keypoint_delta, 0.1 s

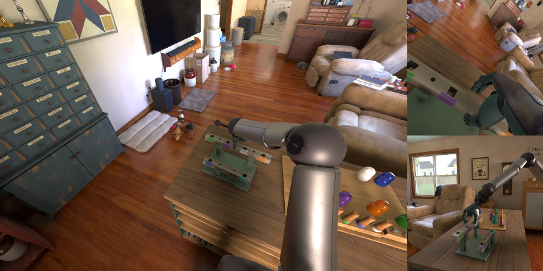R 183 633 606, 1 100 -1, 49 0 87, 49, tips 15 15 125, 24 78 125, 7 79 125, -10 40 65, -21 39 59. Base. Camera 797, 0 69 72, 100 0 0

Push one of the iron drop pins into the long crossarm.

R499498500503500505499500497t500500499i500500500m500500500r500500500l500500500 B500500500
